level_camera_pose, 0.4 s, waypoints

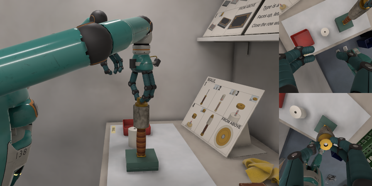R 6 186 849, 0 100 -1, 66 0 -75, 21, tips 0 -20 145, 12 19 146, -12 18 146. L -104 131 1049, 28 95 -12, -37 -1 -93, 48, tips 0 33 130, 12 -32 130, -12 -32 130. Base. Camera 1247, 0 20 98, 100 0 0
R501547462500600499566500425021t500500500i500500500m500500500 L474533512528595488463499407048t500500500i500500500m500500500 B500500500

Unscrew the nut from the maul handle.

R502547462500600500599500510006t500521491i500483494m500484494
